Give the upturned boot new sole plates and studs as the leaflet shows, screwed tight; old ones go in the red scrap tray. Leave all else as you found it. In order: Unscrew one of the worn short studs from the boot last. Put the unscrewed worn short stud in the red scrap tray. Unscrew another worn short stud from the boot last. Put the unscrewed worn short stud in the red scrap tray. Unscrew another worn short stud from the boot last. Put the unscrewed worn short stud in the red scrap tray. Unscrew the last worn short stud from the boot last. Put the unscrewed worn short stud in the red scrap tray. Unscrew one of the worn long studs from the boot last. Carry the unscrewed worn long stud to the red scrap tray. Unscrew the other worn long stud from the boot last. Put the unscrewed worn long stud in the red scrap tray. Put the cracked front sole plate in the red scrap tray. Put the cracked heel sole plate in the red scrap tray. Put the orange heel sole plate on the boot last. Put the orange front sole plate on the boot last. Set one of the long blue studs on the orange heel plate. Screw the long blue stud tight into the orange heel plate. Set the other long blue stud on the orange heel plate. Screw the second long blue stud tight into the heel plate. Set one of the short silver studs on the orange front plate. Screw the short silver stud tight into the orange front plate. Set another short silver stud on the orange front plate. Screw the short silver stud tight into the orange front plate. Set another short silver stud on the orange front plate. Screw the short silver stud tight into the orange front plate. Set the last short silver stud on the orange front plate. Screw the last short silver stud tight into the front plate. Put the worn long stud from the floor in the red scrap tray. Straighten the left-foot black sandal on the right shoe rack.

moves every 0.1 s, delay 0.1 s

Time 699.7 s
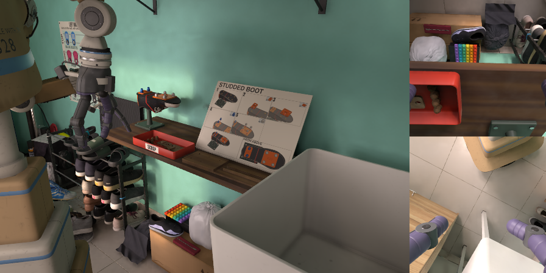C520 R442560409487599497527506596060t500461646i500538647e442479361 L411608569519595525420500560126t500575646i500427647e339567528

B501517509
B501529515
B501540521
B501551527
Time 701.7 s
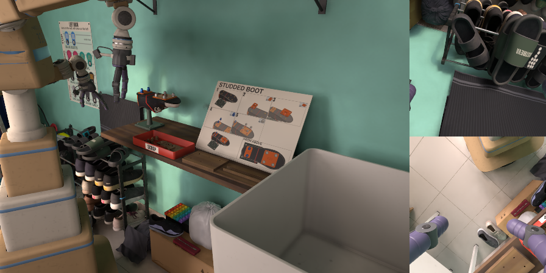C520 R435560500488599494502506600060t500461646i500538647e446479454 L363607647512595529407500537126t500575646i500427647e304567589

hold
hold
R499500499 L499500499
R499504500e500505501 L499504500e501505501
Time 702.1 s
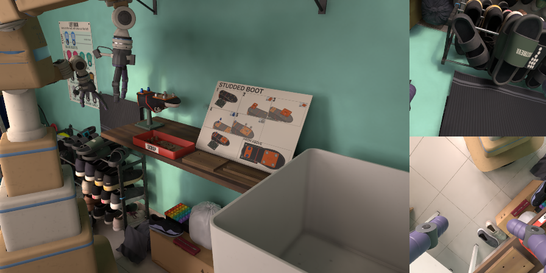C520 R435560500488599494502506600060t500461646i500538647e446479454 L363608647512595529407500537126t500575646i500427647e304567589

R499510500e500511501 L499510500e502512501
R499516500e500518501 L499516500e502519500
R499521499e501522500 L499521499e501521501
R499525499e502525501 L499525499e499521502
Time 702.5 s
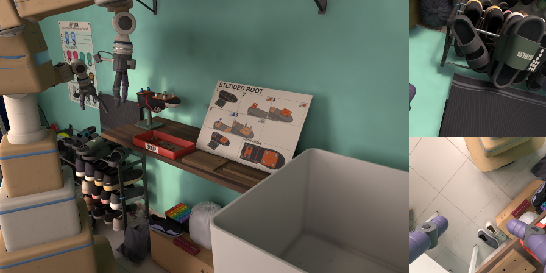C520 R435564500488599494502506600060t500461646i500538647e446483454 L363612647512595529407500537126t500575646i500427647e304571589

R499525499e502525501 L499525500e499521502
R499521500e501523501 L499521500e501521501
R499520500e501522501 L499520500e501522501
R499519500e501521501 L499519499e502522501
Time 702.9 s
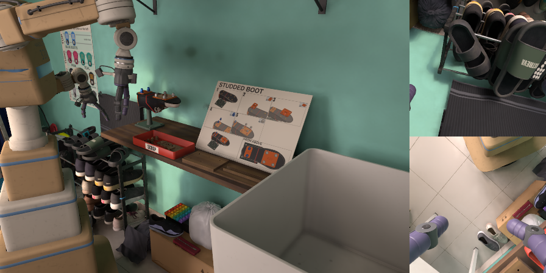C520 R435575500488599494502506600060t500461646i500538647e447494454 L363623647512595529407500537126t500575646i500427647e303580589

R499521499e501522501 L500520499e502522501
R499520499e501522500 L500520500e502521501
R499519499e501521501 L499519500e501520501
R499518500e501520501 L499519500e502521500
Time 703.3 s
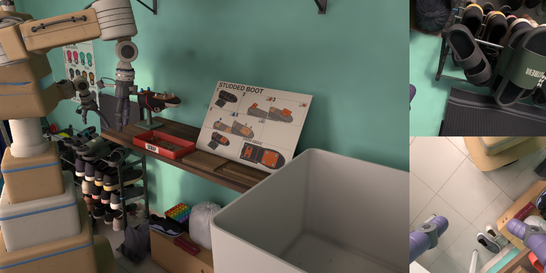C520 R435584500488599494502506600060t500461646i500538647e447503454 L363632647512595529407500537126t500575646i500427647e303589589

R499520500e501521501 L499520499e501521501
R499520500e501521501 L499519499e501521501
R499519499e501521501 L499519500e502521500
R499518499e501521500 L500518500e503522500
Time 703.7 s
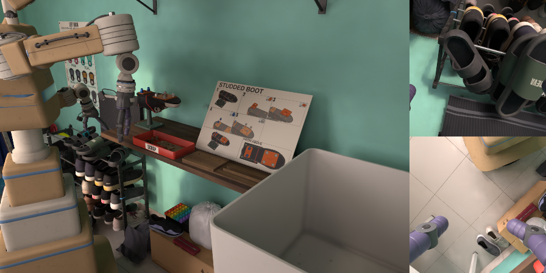C520 R435593500488599494502506600060t500461646i500538647e447512454 L363641647512595529407500537126t500575646i500427647e303598589

R499514500e501518500 L500514500e505522500
R499507500e500511500 L499508500e504515500
L499502500
hold
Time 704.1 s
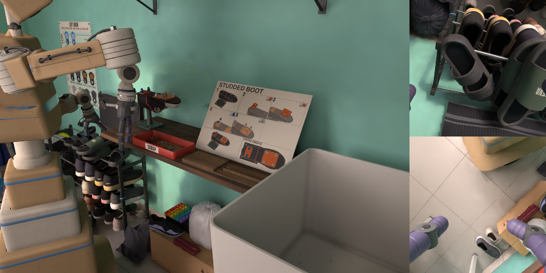C520 R435599500488599494502506600060t500461646i500538647e448519454 L363647647512595529407500537126t500575646i500427647e305607588

hold
hold
hold
L504504505498497500500t500491500i500509500
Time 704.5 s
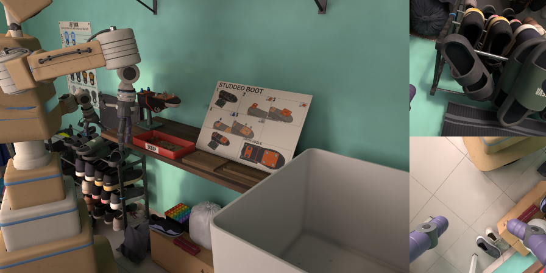C520 R435600500488599494502506600060t500461646i500538647e448519454 L363647647512595529407500537126t500575646i500427647e305607588

L508510511496494501500t500487500i500512500
L513515517495491501500t500488500i500511500
L515516519495490501500t500491500i500508499
L516517521494489501500i500504500
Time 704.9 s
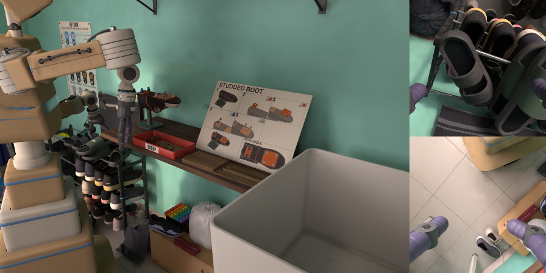C520 R435600500488599494502506600060t500461646i500538647e448519454 L367653652508597524404501528106t500561646i500439647e311608592

L516517521494489501500t500499500i500500499
L516517520494490501500t500502501i500506501
L516517520494490501500t500500499i500501500
L514516518495490501500t500499500i500505500
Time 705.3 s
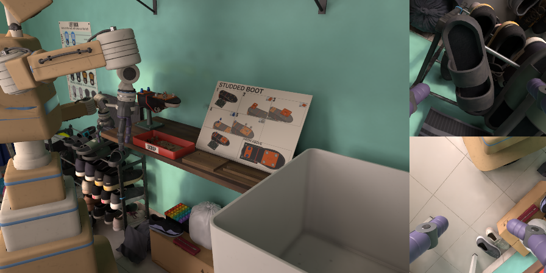C520 R435600500488599494502506600060t500461646i500538647e448519454 L373660660503599517401501514101t500559646i500442647e323607603

L511515516496491500500t500494500i500509500
L507516510497495500500t500499500i500499500
L503518506i500496500
L501518503
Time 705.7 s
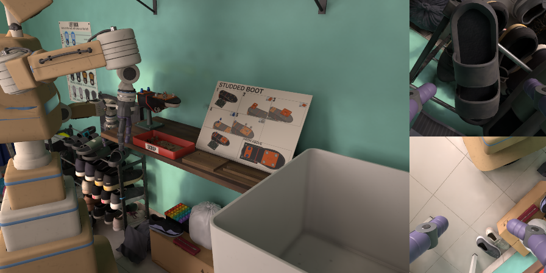C520 R435600500488599494502506600060t500461646i500538647e448519454 L379669666500600510400500502092t500556646i500447647e332604611

L500519502
L499519501
L499520501
L500519502
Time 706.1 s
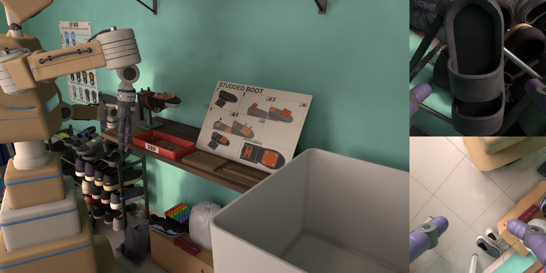C520 R435600500488599494502506600060t500461646i500538647e448519454 L379678667500600510400500502097t500557646i500443647e334603613

L500518502
L499516501
L499513501
L499507500
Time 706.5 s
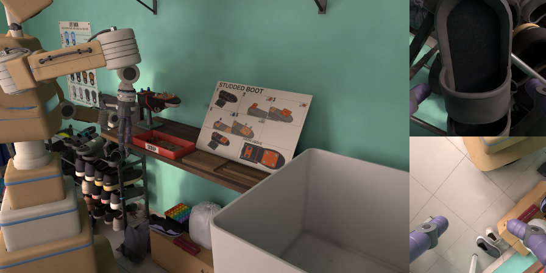C520 R435600500488599494502506600060t500461646i500538647e448519454 L379686668500600510400500502097t500557646i500443647e336602616

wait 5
L499498500
hold
hold
hold
L501499500t500494500i500504500
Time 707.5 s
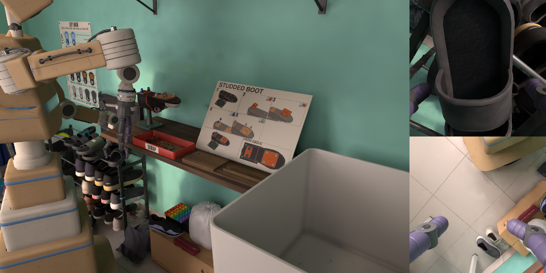C520 R435600500488599494502506600060t500461646i500538647e448519454 L379687669500600510400500502097t500557646i500443647e337601616

L502499500
Li500504500
L500498499i500504500
Li500504500
Lt500504500i500504500
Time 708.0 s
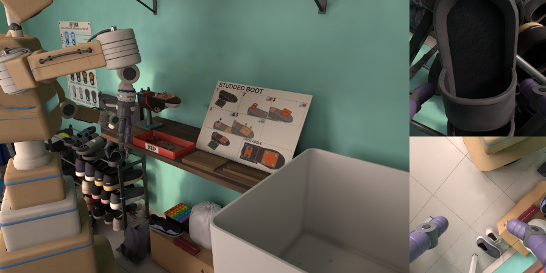C520 R435600500488599494502506600060t500461646i500538647e448519454 L380687669500599510400500502087t500552646i500448647e337601617

Li500505500
Lt500503500i500505500
Li500505500
Li500505500
Li500505500
Li500505500
Li500505500
Li500505500
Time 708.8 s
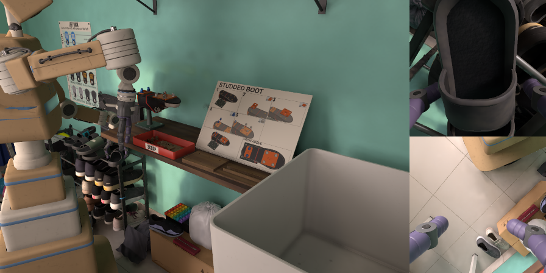C520 R435600500488599494502506600060t500461646i500538647e448519454 L380687669500600510400500502080t500555646i500459647e337601617

Lt500494500i500503500
Lt500489500i500510499
Lt500485500i500516497
Lt500486499i500519496
